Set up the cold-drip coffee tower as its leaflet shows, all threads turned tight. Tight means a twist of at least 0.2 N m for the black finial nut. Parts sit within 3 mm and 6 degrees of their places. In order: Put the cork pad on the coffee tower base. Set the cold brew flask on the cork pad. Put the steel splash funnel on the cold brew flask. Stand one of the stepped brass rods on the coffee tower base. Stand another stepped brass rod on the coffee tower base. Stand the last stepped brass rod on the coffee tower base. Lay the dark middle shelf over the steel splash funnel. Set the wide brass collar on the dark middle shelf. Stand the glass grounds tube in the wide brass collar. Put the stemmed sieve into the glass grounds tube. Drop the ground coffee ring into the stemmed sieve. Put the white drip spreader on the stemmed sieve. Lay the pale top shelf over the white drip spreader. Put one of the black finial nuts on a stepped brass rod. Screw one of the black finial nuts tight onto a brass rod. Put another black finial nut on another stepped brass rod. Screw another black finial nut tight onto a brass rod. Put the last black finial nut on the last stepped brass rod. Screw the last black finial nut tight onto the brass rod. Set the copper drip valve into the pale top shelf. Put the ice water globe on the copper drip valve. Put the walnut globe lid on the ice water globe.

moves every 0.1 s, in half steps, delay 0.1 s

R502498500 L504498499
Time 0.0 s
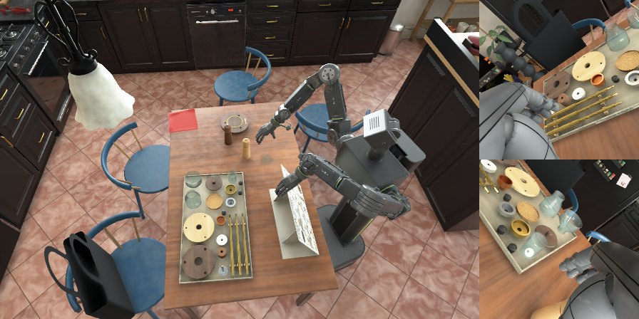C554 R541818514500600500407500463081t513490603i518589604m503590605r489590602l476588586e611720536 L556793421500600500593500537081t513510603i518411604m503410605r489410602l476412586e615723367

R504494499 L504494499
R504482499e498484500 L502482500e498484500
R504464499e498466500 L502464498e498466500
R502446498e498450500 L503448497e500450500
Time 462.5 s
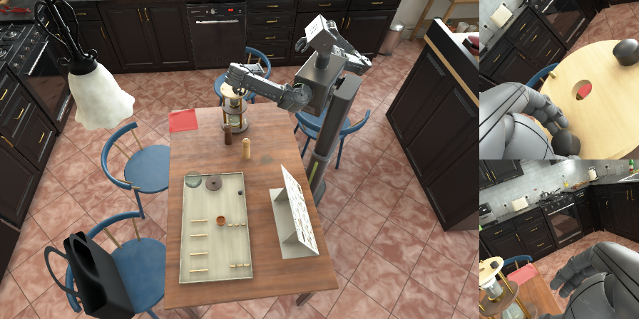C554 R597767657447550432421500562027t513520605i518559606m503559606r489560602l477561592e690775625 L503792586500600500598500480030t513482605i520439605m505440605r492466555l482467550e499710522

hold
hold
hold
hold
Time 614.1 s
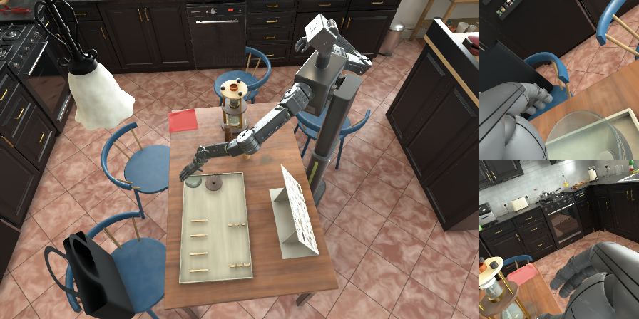C554 R597767657447550432421500562027t513520605i518559606m503559606r489560602l477561592e690774625 L432848475500600500593500537081t513523596i517398597m503397598r490397594l476402577e513761464

hold
L502498500
L502498502
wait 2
L504518500
L504538500
L504548500
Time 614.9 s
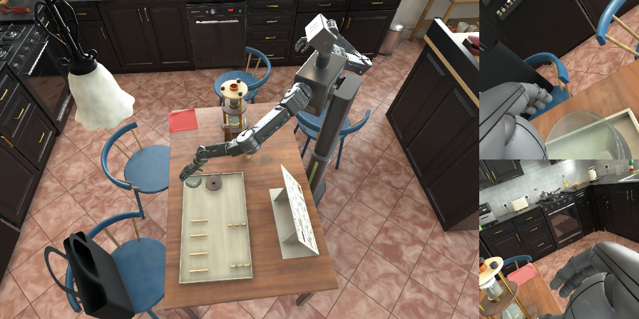C554 R597767657447550432421500562027t513520605i518559606m503559606r489560602l477561592e690774625 L432848475500600500593500537081t513523596i517398597m503397598r490397594l476402577e513761464

L502542500
L502526500500500500500
L502512500
hold
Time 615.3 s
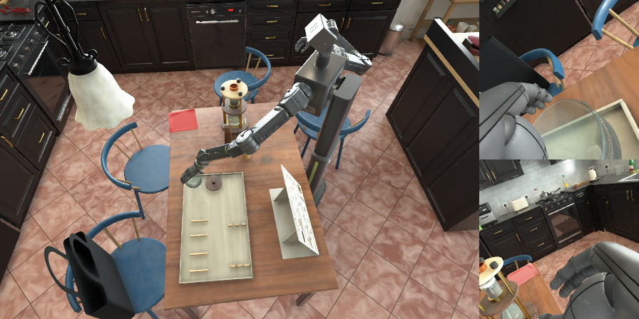C554 R597767657447550432421500562027t513520605i518559606m503559606r489560602l477561592e690774625 L433856475500600500593500537081t513523596i517398597m503397598r490397594l476402577e512766468

hold
hold
Lt500495503i500506504m500506504r500505503l500505504
hold
Li500506504m500506504r500505503l500505504
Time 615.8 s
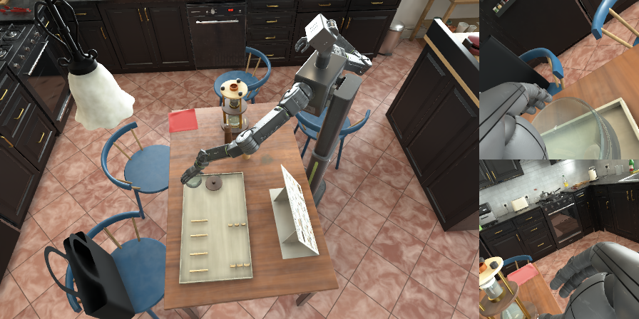C554 R597767657447550432421500562027t513520605i518559606m503559606r489560602l477561592e690774625 L433856475500600500593500537081t513523596i517399597m503398598r490398595l476403578e512767468

Li500507504m500506503r500504503l500506504
Lt500498501i500507504m500506503r500504503l500507504
Li500502501m500506503r500504503
Lt500502499m500503501r500505503l499505503
